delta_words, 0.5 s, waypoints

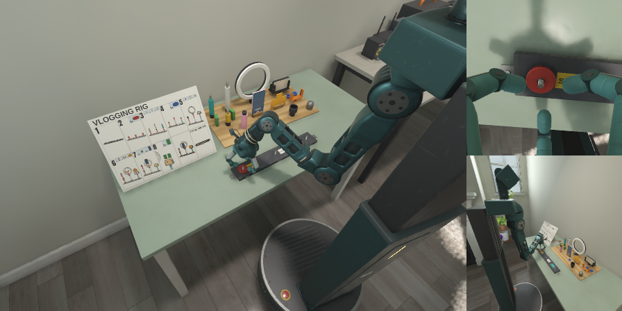R 46 801 642, -2 100 1, 99 2 12, 48, tips 0 -32 137, 28 16 137, -28 16 137. Base. Camera 846, 0 76 65, 100 0 0

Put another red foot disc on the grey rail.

R right 96 up 69 away 9 tipnear 1 cw 11 close 1t500500500i499500500m500501500
